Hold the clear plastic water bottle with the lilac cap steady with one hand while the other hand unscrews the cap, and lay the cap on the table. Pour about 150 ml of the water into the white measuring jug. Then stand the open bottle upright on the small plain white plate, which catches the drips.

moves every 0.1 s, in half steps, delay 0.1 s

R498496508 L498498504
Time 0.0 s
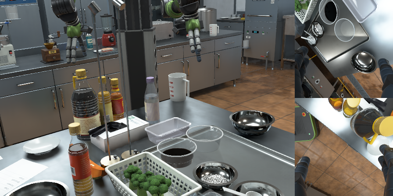C519 R420560587500600500480500402126t500425646i512574647m488574647e415468649 L546560560507588453521545587126t500575645i512426647m488426647e529517656

hold
hold
hold
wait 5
R500496508498500500500t500501500i500499500m500499500 Lt500499500i500501500m500501500
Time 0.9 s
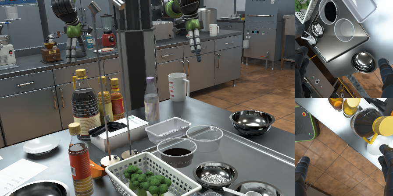C519 R420560587500600501480501402126t500425646i512574647m488574647e415469650 L546560560507588453521545587126t500575645i512426647m488426647e529517656

R508490498494502498500t500509500i500491500m500491500 L494500500496494502500t500491500i500509500m500509500
R520484484490504496500t500512500i500488500m500488500 L488504498490488504500t500488500i500512500m500512500
R538476468484506490500t500511500i500489500m500489500 L478510496484480506500t500489500i500511500m500511500
R554472458480510484500i500498500m500498500 L472514494480472510500t500489500i500511500m500511500
R566474455478512476500t500510501i500493501m500493501 L464514496480466514500t500489500i500511500m500511500
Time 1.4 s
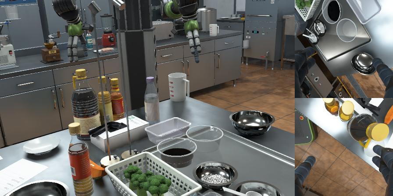C519 R425558582503600494478495403107t500438646i512561647m488561647e416469650 L544561559509585448513551585104t500561646i512440647m488440647e528519658

R574478457478514470500t500502500i500498500m500498500e506556518 L458510496480460516500t500489500i500511500m500511500
R578486463478514464500t500502499i500497499m500497499e502560514 L454508498482456518500t500489500i500511500m500511500
R578494471480514460500t500500499i500501500m500501500e500556518 L450504500486452520500t500489497i500511496m500511496
R576502483482514458500t500519500i500487501m500487501 L450498504488452522500t500489493i500511492m500511492
R572510493482514458500t500500499i500499500m500499500 L450496508492450524500t500488487i500513486m500513486
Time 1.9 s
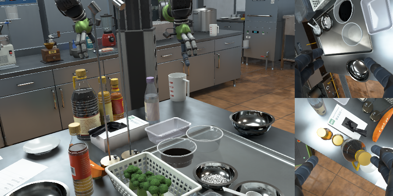C519 R440555573524595480467489406094t500446646i512557648m488557648e417478652 L536563558516580442483560578068t500544643i512458643m488458643e525522662

R570516503482512458500t500510500i500491500m500491500 L448492512496450524500t500490492i500506497m500506497
R566520513480512458500t500490500i500505499m500505499 L448488514498450524500t500485496i500510498m500510498
R564522521478512460500t500493500 L450486516500452524500t500496494i500503494m500503494
R562526528478514460500 L450484518502452524500t500493497i500507496m500507496
R562526536476516462500 L450480518504452524500t500505497i500497497m500497497
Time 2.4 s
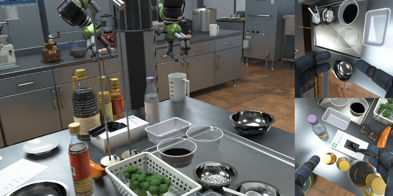C519 R452559573543584468457488410095t500444646i512556647m488556647e417496660 L528562559521582446453557568042t500530633i512470634m488470634e523523663

R560528542476518462500 L450478520506452524500t500498498i500501499m500501499
R560526546476518464500 L450474522508452524500t500504498i500498497m500498497
R560526548476520466500 L450472524508452524500t500502498
R558522550474522466500 L450470526510452524500
R556520550474524468500 L452470526510452524500
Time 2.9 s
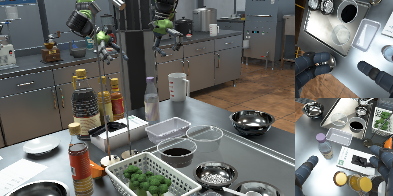C519 R465564580556567451444486418098t500442646i512557647m488557647e417517678 L519558563523587457426545550046t500532630i512469631m488469631e521522662

R554516550474524468500 L452466528512452524500
R554514550476524468500 L452464528514454524500
R552514550476524468500 L452462530516454526500
R552514548476524468500 L452460532516456526500
R550516548476526468500 L454458536518456526500
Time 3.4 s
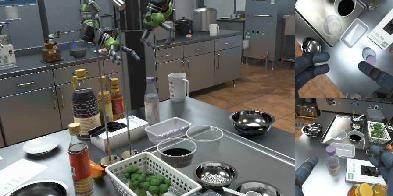C519 R475567588558546433429487430098t500442646i512557647m488557647e419531698 L510552568520594471408528527047t500533629i512469631m488469631e519522661

R548518548478526468500 L454456538520458524500
R542522548480526470500 L456454538524460524500
R536526546484524472500 L460454538524464520500
R528528540488522476500 L466456534524472518500
R522530534490518480500 L472462530522478514500
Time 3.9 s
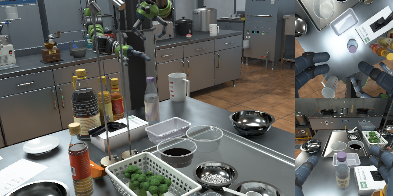C519 R484570596553525419417494444098t500442646i512557647m488557647e420538713 L502544575511599489401511504047t500533629i512469631m488469631e518521660

R516526528492514484500 L480468526518484510500
R512520522496510488500 L486476520514488506500
R506512514
hold
hold
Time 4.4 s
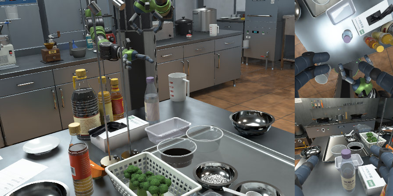C519 R487575600548518414412500452098t500442646i512557647m488557647e420539719 L498539579506600500400506495047t500533629i512469631m488469631e517519658

hold
L498498504
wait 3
R498496504 L498496504
R498496506 L498496506
R498496506
hold
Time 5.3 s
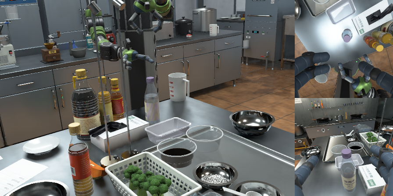C519 R487575601548518414413500452098t500442646i512557647m488557647e420539720 L498539579506600500400506495047t500533629i512469631m488469631e517519658

hold
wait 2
R498504502 L498504502
R498514502e500516496 L498514504e500514498
R498530502e500532498 L498530504e500530498
R500546502e502548498 L498548504e500546498
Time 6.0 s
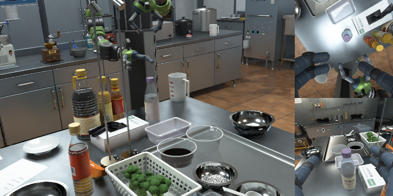C519 R487576601548518414413500452098t500442646i512557647m488557647e420541720 L498540579506600500400506495047t500533629i512469631m488469631e517521658

R500562502e502554494 L498562502e500556500
R500568502e502556494 L500568502e500560500
R500568502e502558494 L500566502e500560500
R500562502e502560496 L500562504e500560498
R498560504e500560498 L500558504e500560498
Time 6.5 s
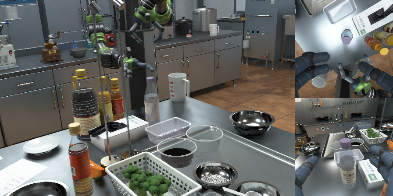C519 R487587601548518414413500452098t500442646i512557647m488557647e420551719 L498552579506600500400506495047t500533629i512469631m488469631e517532659

R498558504e500560498 L498558504e500558498
R498558504e500560498 L498558504e500558498
R498558502e500560498 L498558502e500558496
R500560502e502560496 L498560502e500558498
R500558502e500560498 L500558502e500558496
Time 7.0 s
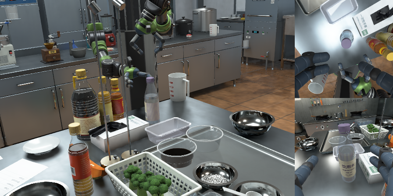C519 R487598601548518414413500452098t500442646i512557647m488557647e420561719 L498562580506600500400506495047t500533629i512469631m488469631e517541659

R500558502e502560496 L500558502e500558498
R500558502e500560498 L500558504e500558498
R498558502e500560498 L498556504e500558496
R498552502e500560500 L498550504e500556494
R498540502e500554502 L498540502e500548492
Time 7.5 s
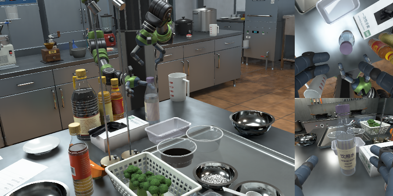C519 R487609601548518414413500452098t500442646i512557647m488557647e420572719 L498573580506600500400506495047t500533629i512469631m488469631e517553659

hold
hold
hold
hold
hold
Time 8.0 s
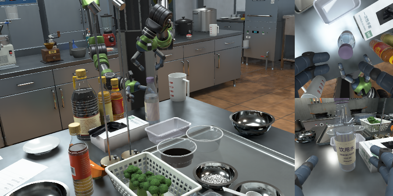C519 R486614601548518414413500452098t500442646i512557647m488557647e420579720 L498578579506600500400506495047t500533629i512469631m488469631e517559658

R514502474498502500500t500504500i500496500m500496500 L498518504500508502500t500498500i500501500m500501500
R528504444 L498534502500514502500t500491497i500507498m500507498
R541504420t500504500i500496500m500496500 L496550502500522502500t500497499i500503499m500503499
R543504412t500504500i500496500m500496500 L498554502500524500500t500489496i500508498m500508498
R539504418t500505500i500496500m500496500 L496550502500522500500t500503502i500498501m500498501
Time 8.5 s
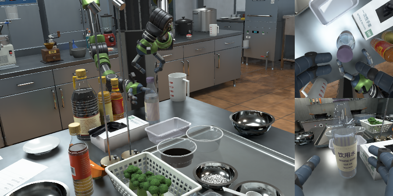C519 R491615591547517413412500452089t500446646i512553647m488553647e424575708 L497584579505600500400505504036t500527627i512473629m488473629e517560659

R533502432i500496500m500496500 L496542504500518500500
R524500452t500505500i500496500m500496500 L496530504500514500500
R516498468t500505500i500496500m500496500 L498520506500510500500
R510498482t500505500i500495500m500495500 L498510504
Rt500505500i500495500m500495500
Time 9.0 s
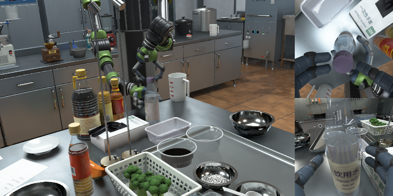C519 R496616581547517413412500452076t500454646i512547647m488547647e429568695 L497591580505600499401505514042t500530630i512471630m488471630e517560660

Rt500505500i500495500m500495500
Rt500505500i500495500m500495500
Rt500505500i500495500m500495500
R498498504500498500500t500505500i500495500m500495500
Rt500505500i500495500m500495500
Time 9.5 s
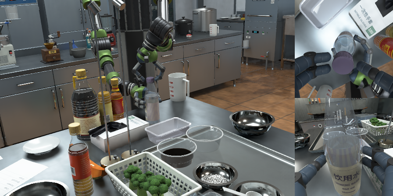C519 R497616580547517413412500452062t500461646i512540647m488540647e430567694 L497591579505600499401505514042t500530630i512471630m488471630e517560660

Rt500505500i500500499m500495500
R498502502t500508499i500494499m500494499
R498504502t500523494i500482497m500482497
R498508504500502500500t500536486i500470493m500471492
R498510504t500539484i500467492m500468491
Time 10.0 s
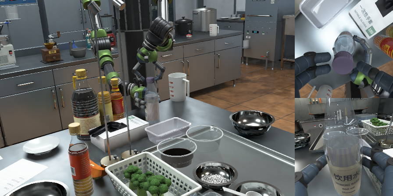C519 R497616580548517414413500452056t500465645i512538646m488538647e430567693 L497591580505600499401505514042t500530630i512471630m488471630e517560660

R498510504t500539484i500465490m500466490
Rt500537485m500465490
R496510504
hold
hold
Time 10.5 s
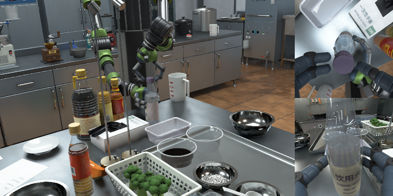C519 R497616580547516413412499452053t500467644i512537646m488537646e430566692 L497591580505600499401505514042t500530630i512471630m488471630e517560660

hold
hold
L500500500
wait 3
L498498500500496500500
L498496500500492500500
hold
L498498500
hold
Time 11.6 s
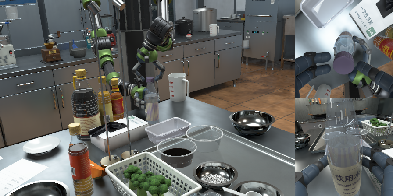C519 R497616580547516413412499452053t500467644i512537646m488537646e430566692 L497591579505600500401505511042t500530630i512471630m488471630e517560660

hold
Lt500496500i500504500m500504500
Lt500495500i500505500m500505500
Lt500495500
Lt500495500i500505500m500505500
Lt500495500i500505500m500505500
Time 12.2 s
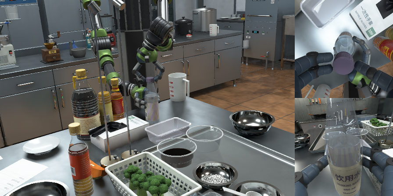C519 R497616580547516413412499452053t500467644i512537646m488537646e430566692 L497591579505600500401505510033t500525630i512475630m488475630e517560660

Lt500495500i500505500m500505500
Lt500500499i500505500m500505500
Lt500499499i500501500m500500501
Lt500489494i500507497m500506497
Lt500479487i500513493m500512493
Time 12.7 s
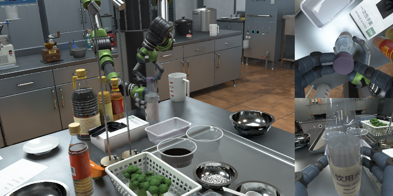C519 R497616580547516413412499452053t500467644i512537646m488537646e430566692 L497591579505600500401505510027t500524630i512479631m488480631e517560660

Lt500474482i500519490m500518490
Lt500476483i500519490m500518490
Lt500477484m500519490
hold
Rt500536486m500466489
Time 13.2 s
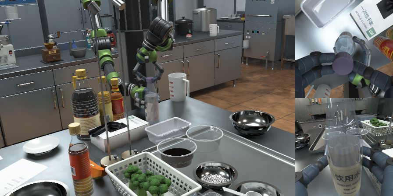C519 R497616580547516413412499452053t500467644i512537646m488537646e430566692 L497591579506600500401506510024t500520628i512479630m488480630e517560660

hold
hold
L498500502500474500500
L498502502500446500500
L498504502500410500500
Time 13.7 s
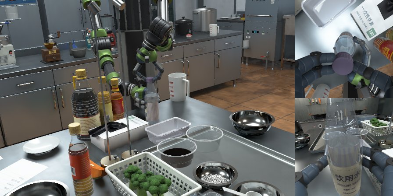C519 R497616580547516413412499452053t500467644i512537646m488537646e430566692 L497591579506600500400506501024t500520628i512479630m488479630e517561661

L498504502500390502500
L498504502498408504500
L498504502498438504500t500478486i500519489m500521488
hold
hold
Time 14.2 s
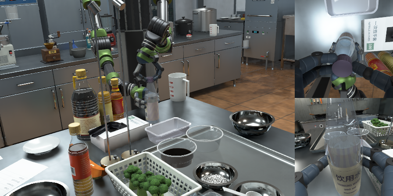C519 R497616581548516414413499451053t500468644i512537646m488537646e430566692 L497591579505600502411506454023t500520627i512481630m488478630e517565666

hold
hold
Lt500483491i500513493m500518491
Lt500494497i500505498m500507498
Lt500501500i500499500m500500501
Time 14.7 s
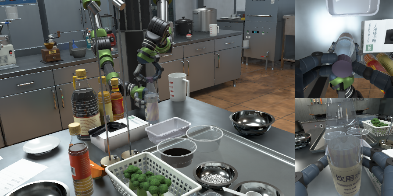C519 R497616581548516414413499451053t500468644i512537646m488537646e430566692 L497591579505600502412505453023t500520627i512481630m488478630e517565666

Lt500502500i500498500m500498500
Lt500503500i500496500m500497500
L498502504500502500500t500503500i500496500m500496500
L500500504500534500500t500507501i500491500m500495500
L500496504500570500500t500508501i500491500
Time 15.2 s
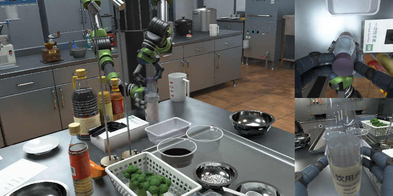C519 R497616580547516413412499452053t500468644i512537646m488537646e430566692 L497591579505600502411505454034t500525628i512476630m488473631e517565666

L502494504500594500500t500505502i500495501
Rt500535487i500465489 L500494502500594500500t500502501
L500494502500570500500
hold
hold
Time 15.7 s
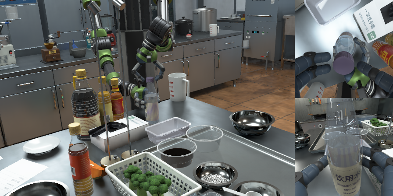C519 R497616580547516413412499452053t500468644i512537646m488537646e430566692 L497591579506600499400506504042t500530629i512471631m488471631e517561661

hold
hold
hold
L498498502502498500500
hold
hold
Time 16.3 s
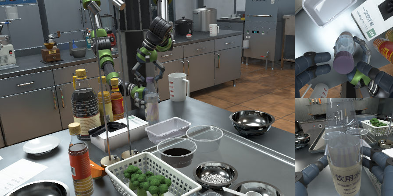C519 R497616580547516413412499452053t500468644i512537646m488537646e430566692 L497591580505600500400505506042t500530629i512471631m488471631e517561660

L498500502500498500500
hold
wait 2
Lt500496500i500504500m500505500
Lt500495500i500505500
Lt500495500i500505500m500505500
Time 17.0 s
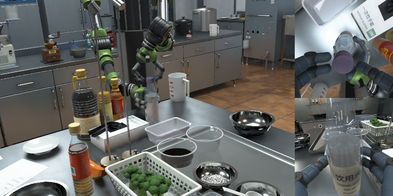C519 R497616580547516413412499452053t500468644i512537646m488537646e430566692 L497591580505600500400505505039t500529629i512472631m488473631e517561661

Lt500495500i500505500m500505500
Lt500495500i500505500m500505500
Lt500495500i500505500m500505500
Lt500501500i500500499m500505500
Lt500501500m500505500
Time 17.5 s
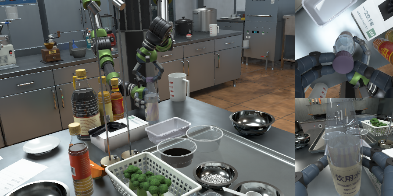C519 R497616580547516413412499452053t500468644i512537646m488537646e430566692 L497591580505600500400505505027t500523630i512477631m488480631e517561661

Lt500494497i500505498m500503498
Lt500484491i500512495m500509495
Lt500480488i500515494m500512493
Lm500513493
Lt500481488i500517493m500515492
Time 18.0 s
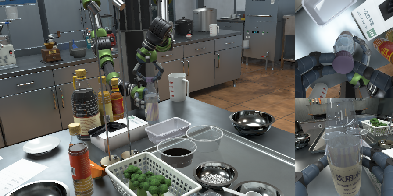C519 R497616580547516413412499452053t500468644i512537646m488537646e430566692 L497591580506600500400506505024t500521628i512478630m488481631e517561661

Lt500479486i500519491m500517490
Lt500477484i500520490m500518489
Rt500535488
hold
L500498502500494502500t500478485
L498500500500474502500
L498502500500446502500
L498504498500410502500
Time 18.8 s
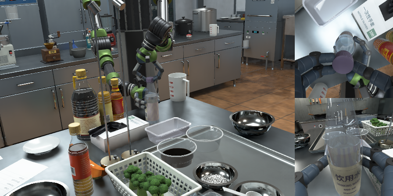C519 R497616580548516414412499452053t500467644i512537646m488537646e430566692 L497591580506600500400506503023t500520628i512478630m488481630e517561661

L498504500500390502500
L496504500500406502500m500521488
L496504502
hold
hold
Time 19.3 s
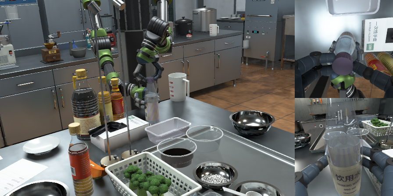C519 R497616580548516414413499451053t500467644i512537646m488537646e430566692 L497591579506600503413506451024t500520628i512479630m488479631e516565666

hold
hold
L498500502500478502500
L498496502500456502500
L498496502500430502500
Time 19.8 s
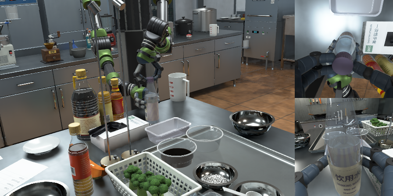C519 R497616580548516414412499452053t500467644i512537646m488537646e430566692 L497591579505600504418506443024t500520628i512479630m488480631e516566667

L496496500498414502500
L496496500498414500500
L496498500496424500500
L496498500496448500500t500479487m500521487
L498498500
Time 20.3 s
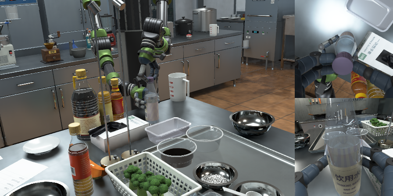C519 R497616580547516413412499452053t500467644i512537646m488536646e430566693 L496591579503600506455507411024t500520628i512479630m488480631e514567670

hold
hold
hold
hold
R498508504 Lt500483491i500515493m500517491
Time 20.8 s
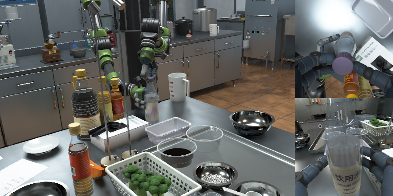C519 R497616580547516413412499452053t500467644i512537646m488536646e430566692 L497591579502600506463506407024t500520628i512479630m488480631e514568670

R498506504 Lt500494497i500506498m500506497
R498504504 Lt500501500i500499500m500499500
R500502504 L498498502t500502500i500498500m500498500
R500500506 L498498502500498500500t500503500i500497500m500497500
L498498502500502500500t500504500i500496500m500496500
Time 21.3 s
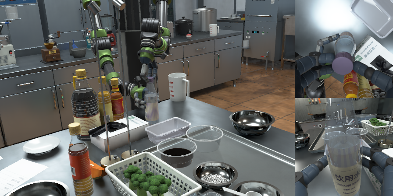C519 R497616580547517413412500452053t500467644i512537646m488536646e430567693 L496590579502600505463506407029t500523628i512477631m488477631e514568671

L500496502500522500500t500506501i500494500m500494500
R498500504 L502496502500550500500
L504494502500578500500i500498500
L504494502500598502500
L502496502500610502500
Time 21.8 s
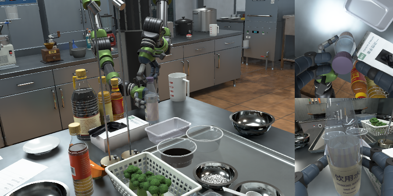C519 R497616580547517413412500452053t500467644i512537646m488536646e430567693 L497590579504600505441506419040t500528629i512471631m488472631e515567670

L500498502500616502500
L498498502500618502500
L498498502500618502500
L498496502500606502500
L498496504500588504500
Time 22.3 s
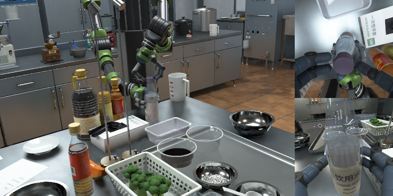C519 R497616580547517413412500452053t500467644i512537646m488536646e430567693 L497590579506600502402506481040t500529629i512472631m488472631e517563663

L498496502500560502500
L498498504500534502500
L498498502
hold
hold
